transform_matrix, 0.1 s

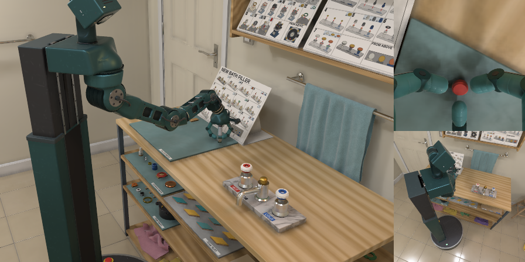R 376 544 19, 0 0 -100, -73 -68 0, 29, tips 0 -23 136, 20 11 137, -19 11 136. Base. Camera 695 -1209 899, -22 88 -42, 97 24 1
matrix: 0.681 -0.733 0.000 0.376 -0.733 -0.681 -0.005 0.544 0.004 0.003 -1.000 0.019; gripper: 0.029; thumb: 0.000 -0.023 0.136; index: 0.020 0.011 0.137; middle: -0.019 0.011 0.136
base: 0.000 0.000 0.000

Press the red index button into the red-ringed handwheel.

matrix: 0.680 -0.733 0.001 0.376 -0.733 -0.680 -0.003 0.544 0.003 0.001 -1.000 0.016; index: 0.019 0.012 0.137; middle: -0.020 0.011 0.137
